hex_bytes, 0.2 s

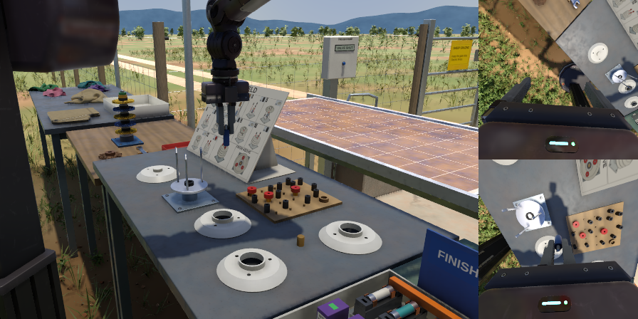R -34 239 962, 0 100 0, 94 -1 35, 15. L -526 -4 1223, 0 100 0, 94 0 -34, 110. Base. Camera 440, 0 32 95, 100 0 0

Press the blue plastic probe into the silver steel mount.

9325977EA80F80F66EFFF8047F8803800800800000800800800
